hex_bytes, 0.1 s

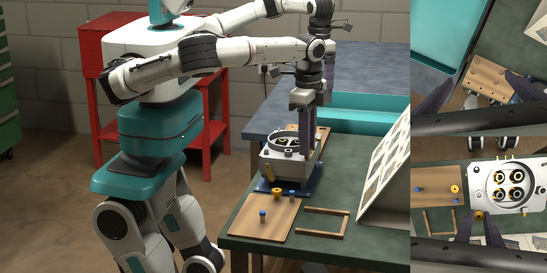R 232 667 1524, 0 100 0, 51 0 86, 25. L 317 646 1900, 0 100 0, 26 0 -97, 128. Base. Camera 794, -1 38 92, 100 4 0

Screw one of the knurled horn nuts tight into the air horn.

8008008008018008A4FFF80080080080080080000B800800800
